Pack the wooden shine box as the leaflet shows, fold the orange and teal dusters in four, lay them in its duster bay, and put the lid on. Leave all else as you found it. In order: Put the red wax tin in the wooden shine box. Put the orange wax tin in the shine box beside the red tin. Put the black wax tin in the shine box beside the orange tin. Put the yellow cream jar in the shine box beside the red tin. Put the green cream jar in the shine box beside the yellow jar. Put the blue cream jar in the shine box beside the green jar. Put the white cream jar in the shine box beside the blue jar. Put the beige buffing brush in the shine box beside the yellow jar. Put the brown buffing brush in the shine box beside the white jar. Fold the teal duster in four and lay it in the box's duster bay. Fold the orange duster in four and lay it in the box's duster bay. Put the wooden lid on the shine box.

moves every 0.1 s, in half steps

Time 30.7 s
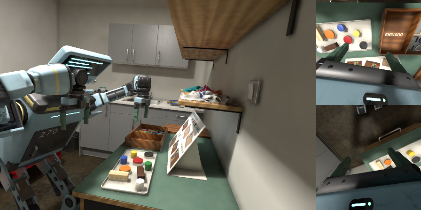C509 R413561433500600500540500592110e382520364 L480561495501600499539500592110e457522567

L500500500500500500496
L499508493500498500500
L502520483500496500489
L504536468500494500500
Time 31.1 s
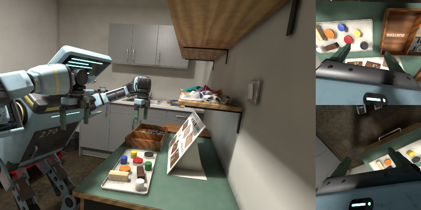C509 R413561433500600500540500592110e382520364 L480563492501600500537500593099e458523566

L506548454500492500493
L504558448500490500500
L504560445500490500493
L505558447500490500500e516516453
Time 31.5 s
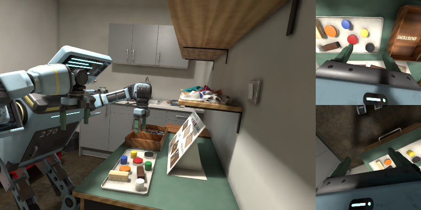C509 R413561433500600500540500592110e382520364 L481576481500600500531500595085e461526557

L505558447500490500493e515516449
L505558447500490500500e512514449
L505558447500488500494e512522449
L503554451500490500500e510524453
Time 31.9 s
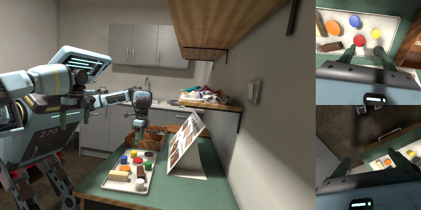C509 R413561433500600500540500592110e382520364 L482588469500600501523500597072e464530546

L504548455499492498500e508524457
L503538463499494498500e505516465
L502530475500494500500
L501516486
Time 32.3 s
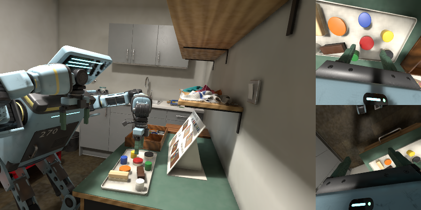C509 R413561433500600500540500592110e382520364 L483596462500600501518499598072e465534538

L501506494500498500497
L499500498499500498497
hold
hold
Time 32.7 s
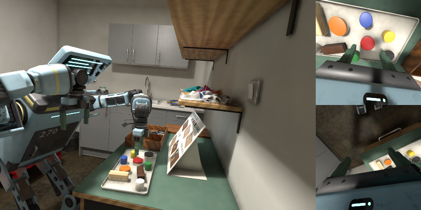C509 R413561433500600500540500592110e382520364 L483596462501600500518500598069e466534537

hold
L500512500
L500524500
L502538499
L503546497
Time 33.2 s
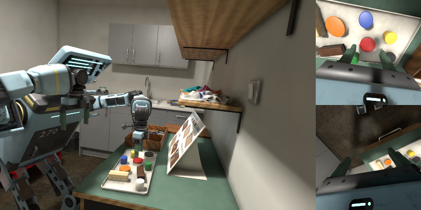C509 R413561433500600500540500592110e382520364 L483600462501600500518500598069e466537537

L502548499
L500540500
L500530500
L500520500
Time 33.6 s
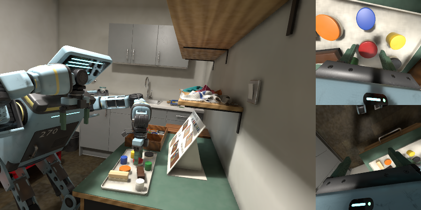C509 R413561433500600500540500592110e382520364 L483609462500600500518500598069e467541536

L502512499
hold
L500500500
hold
L500498500500500500494
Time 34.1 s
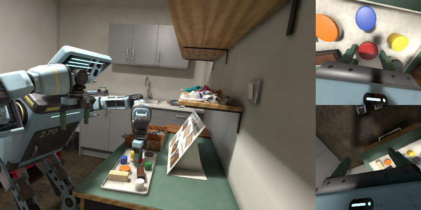C509 R413561433500600500540500592110e382520364 L483611462501600500518500598069e467542536

hold
L500500500500500500494
hold
L500500500500500500494
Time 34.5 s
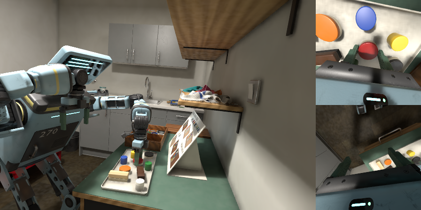C509 R413561433500600500540500592110e382520364 L483611462501600500518500598058e467542536

hold
L500500500500500500494
hold
L500500500500500500494
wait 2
L500480500
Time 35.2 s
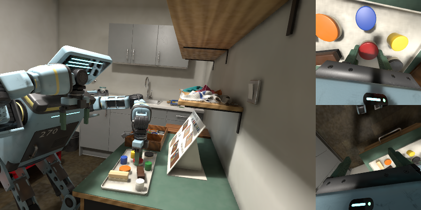C509 R413561433500600500540500592110e382520364 L483610462500600500518500598053e467542536

L500456500
L501430502e492458506
L499416508
L500418531
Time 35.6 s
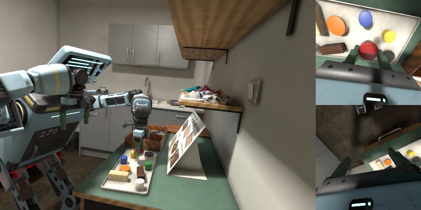C509 R413561433500600500540500592110e382520364 L483595463501600500518500598053e466535537

L500436557501498502500
L500464575500490503500
L499486581498482501500
L497498588500480500500
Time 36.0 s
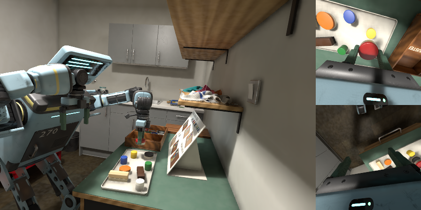C509 R413561433500600500540500592110e382520364 L483588479500600499509501600053e464531552

L500500594503484500500e480500586
L499500597501486502500e476502584
L499498597501484502500e470506590
L499500597500484500500e468512584
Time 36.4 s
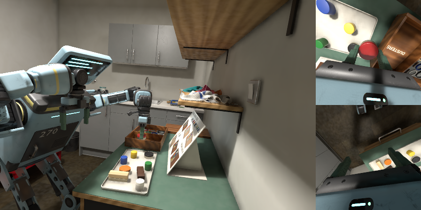C509 R413561433500600500540500592110e382520364 L483588500500600500497500600053e459532571

L498500595500486500500e464516582
L498500595501486502500e460520580
L499500597501486502500e456520575
L499500597500486500500e452520571
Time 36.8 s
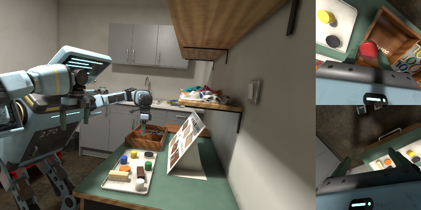C509 R413561433500600500540500592110e382520364 L483588521500600499487501599053e450536588

L497498596502486499500
L498500595503486500500
L499500597501484502500
L499500597500484500500
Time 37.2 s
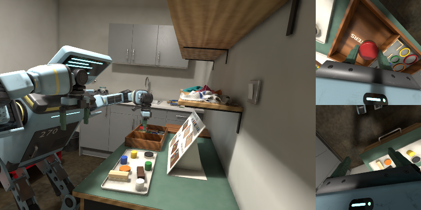C509 R413561433500600500540500592110e382520364 L483588542500600500476500597053e439542602

L499500597500486500500
L498500595500486500500
L500498594502486499500
L501498595503486500500
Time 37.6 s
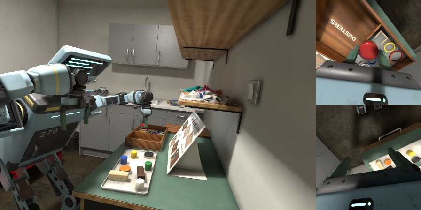C509 R413561433500600500540500592110e382520364 L483588562500600500466501594053e427550612

L499500597501484502500
L499500597500484500500
L500500594502484499500
L499502587503486500500
